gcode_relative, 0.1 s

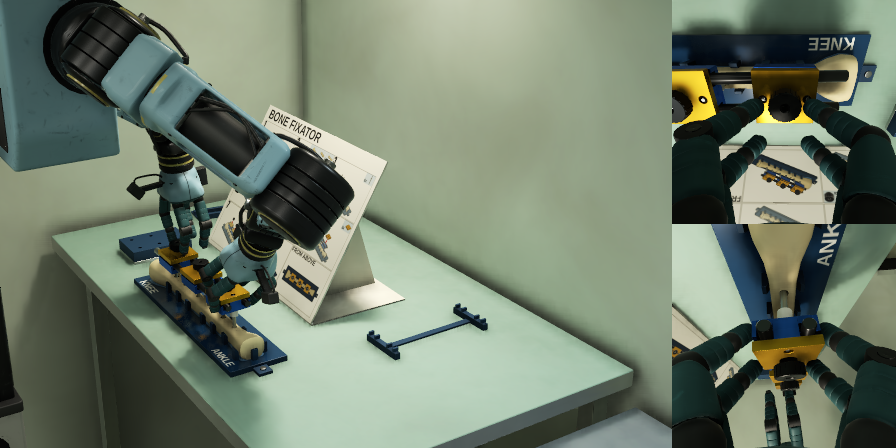R 303 -26 90, -6 59 -80, -100 -1 7, 48, tips 18 -31 131, 19 34 131, -19 28 131, -19 -28 131. L 314 167 112, 8 0 -100, 1 100 0, 32, tips 19 23 131, 19 -24 131, -19 -24 131, -19 24 131. Base. Camera -315 -1367 795, 48 79 -37, 85 -52 0

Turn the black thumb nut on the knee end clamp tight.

T1 G91 G1 X0.0 Y0.0 Z0.0 A0.0 B0.0 C0.0 S33.6
T1 M100 (index) 0.0 1.0 -0.9
T1 M100 (middle) 0.0 1.2 0.0
T2 G91 G1 X-1.2 Y0.3 Z-0.3 A0.0 B0.0 C0.0 S22.1
